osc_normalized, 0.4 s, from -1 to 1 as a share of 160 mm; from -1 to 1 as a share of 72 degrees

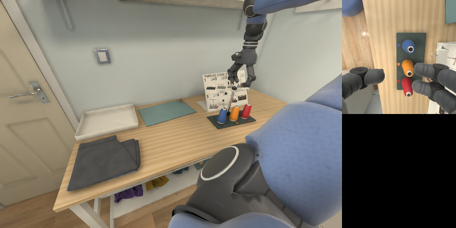R 225 -830 1083, 0 0 -100, 78 -63 0, 44, tips 0 -34 159, 15 32 160, -15 33 160. Base. Head -52 33. Camera 105 -78 1326, 52 -65 -55, -78 -62 0

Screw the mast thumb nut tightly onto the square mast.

done
